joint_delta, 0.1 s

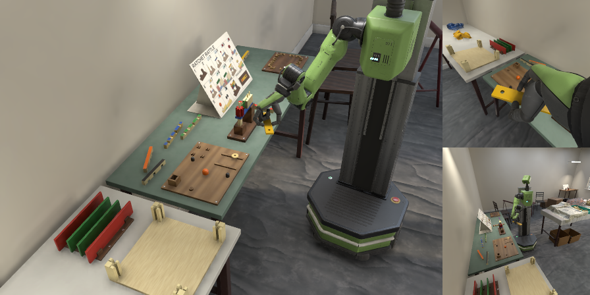R joints 25 20 120 -106 64, 558 -280 198, 35 23 -91, 54 -84 0, 15, tips 16 26 107, 17 67 108, 6 45 64, -10 42 57. Torso joints 661. Base. Camera 1758 315 1131, -66 -45 -61, -53 84 -5

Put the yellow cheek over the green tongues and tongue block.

R500500501499500485t500502499i501496498m500500500r500500500 B500500431
